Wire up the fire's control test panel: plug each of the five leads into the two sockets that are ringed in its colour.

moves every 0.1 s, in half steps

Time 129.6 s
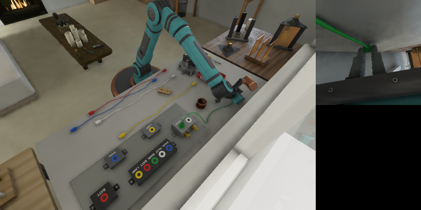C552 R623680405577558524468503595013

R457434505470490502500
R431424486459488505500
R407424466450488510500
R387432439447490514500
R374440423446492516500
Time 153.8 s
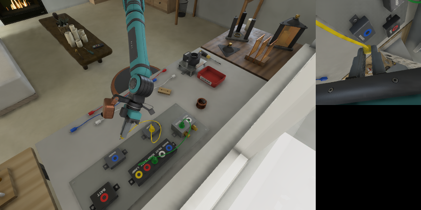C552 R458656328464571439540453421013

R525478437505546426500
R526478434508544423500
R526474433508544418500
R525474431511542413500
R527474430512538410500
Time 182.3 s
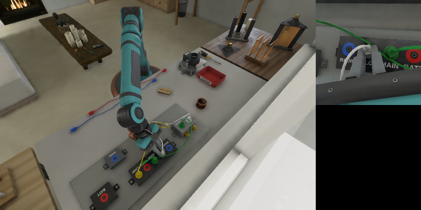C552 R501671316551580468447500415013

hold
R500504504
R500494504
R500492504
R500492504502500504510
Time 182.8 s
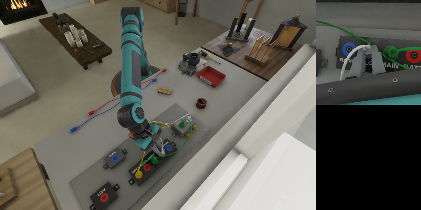C552 R501671316549581470447500415013

R498492505500500500508
hold
hold
R499496503
R496488506497500499500
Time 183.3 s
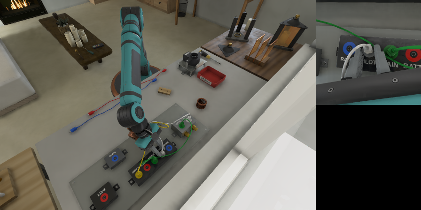C552 R500671316550581469447500415022

R487476510494502496500
R474448520488500498500
R462420527484494503500
R457394536473480514500
R460390543465466524500
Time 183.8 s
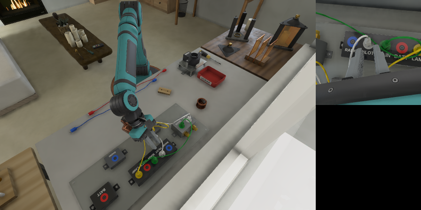C552 R494658321550579463452489413021

R470408556457446542500
R479436568453432557500
R487468582453420572500
R491490591453412579500
R494504598457406582500
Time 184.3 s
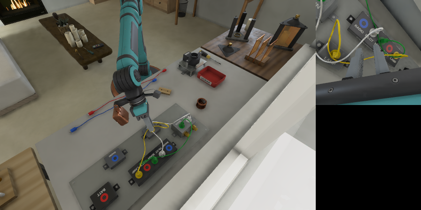C552 R490648336534584458515451414021

R495510605461400582503
R494512607467398581500
R493512610473394579500
R493512612480392576500
R494514613486390574500
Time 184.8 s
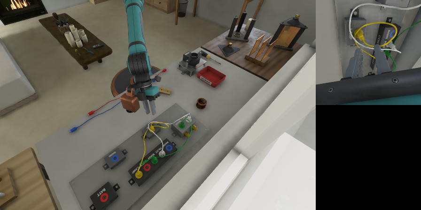C552 R489651357516589457589468467024

R492514614490390569500
R493514616494390563500
R491514617500390556500
R491514617504392550500
R493514616508394544500
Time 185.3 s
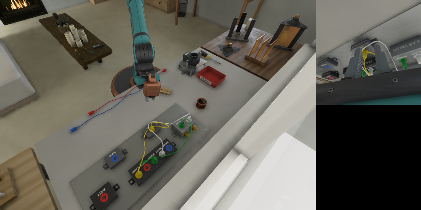C552 R487655381508593464590509544024

R493514616512394538500
R493514616517396530500
R493514616520398522500
R493514616524400511500
R493512616527402502500
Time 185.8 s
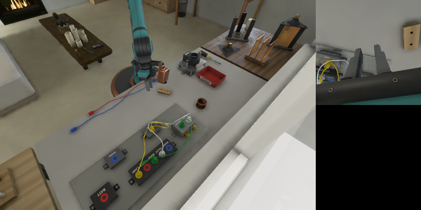C552 R485658405511598482533514593024

R493514616528404490500
R493514616530406478500
R493516616531410465500
R494514613532414452500
R496520608529422442500
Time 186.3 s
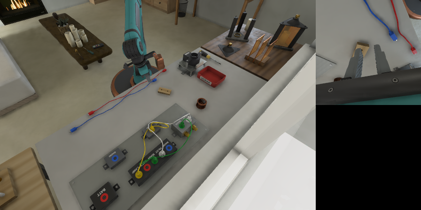C552 R483662429531594516468495595024

R500526598527430436500
R505538578524440440500
R509542557520450450500
R508534534513468469500
R504516515506484484500
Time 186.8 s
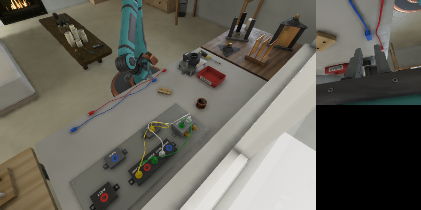C552 R484669442550575543434500575024

R501502506
hold
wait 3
R501500502
hold
hold
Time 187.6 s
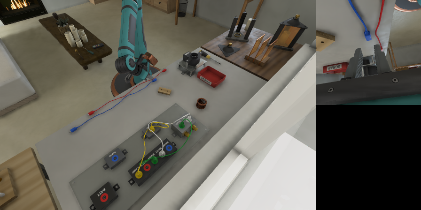C552 R484670442551574544434500575024

hold
hold
R502502504501500497500
R505506507502500495500
R513522514508500488500
R521536524513500479500
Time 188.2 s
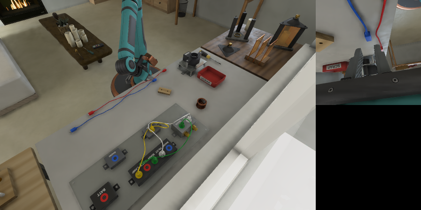C552 R486672443553571546434501575024

R525548528518500477500
R525550528519500479500
R521542524516500487500
R517530519511498491500
R512518512
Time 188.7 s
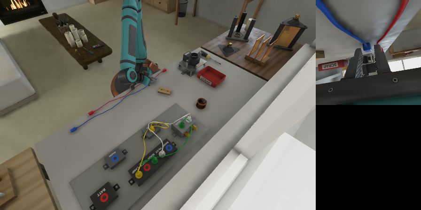C552 R490681448561558554434500575024

hold
R502502504502500499500
hold
R502502504500500500476
hold
